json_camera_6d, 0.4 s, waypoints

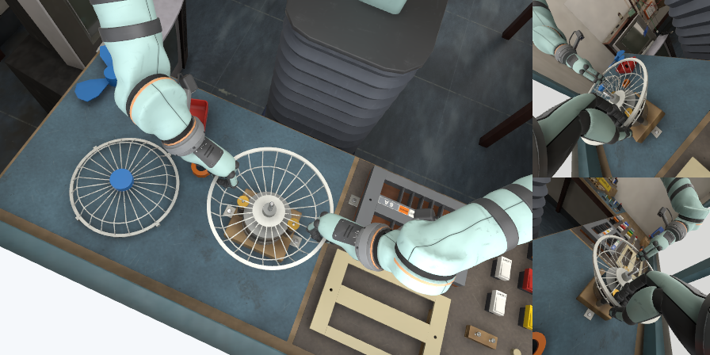R -82 -2 647, -11 36 93, 86 50 -10, 0, tips 12 32 104, 20 43 105, 5 45 103. L 102 102 628, -10 36 93, 86 50 -10, 0, tips 12 -35 105, 19 -45 105, 5 -44 105. Base. Camera 756, 11 -36 -93
{"right": {"position": [-0.082, -0.002, 0.647], "rotation": [0.499, -0.786, 0.366, 0.860, 0.501, -0.096], "gripper": 0.000, "thumb": [0.012, 0.032, 0.104], "index": [0.020, 0.043, 0.105], "middle": [0.005, 0.045, 0.103]}, "left": {"position": [0.102, 0.102, 0.628], "rotation": [0.497, -0.788, 0.364, 0.862, 0.497, -0.101], "gripper": 0.000, "thumb": [0.012, -0.035, 0.105], "index": [0.019, -0.045, 0.105], "middle": [0.005, -0.044, 0.105]}, "base": [0.000, 0.000, 0.000]}

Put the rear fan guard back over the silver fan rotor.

{"right": {"position": [-0.082, -0.002, 0.647], "rotation": [0.498, -0.786, 0.366, 0.860, 0.501, -0.095], "gripper": 0.024, "thumb": [0.012, 0.022, 0.104], "index": [0.020, 0.057, 0.105], "middle": [0.005, 0.057, 0.105]}, "left": {"position": [0.102, 0.102, 0.628], "rotation": [0.497, -0.788, 0.364, 0.862, 0.497, -0.101], "gripper": 0.027, "thumb": [0.012, -0.022, 0.105], "index": [0.019, -0.064, 0.105], "middle": [0.005, -0.062, 0.104]}, "base": [0.000, 0.000, 0.000]}
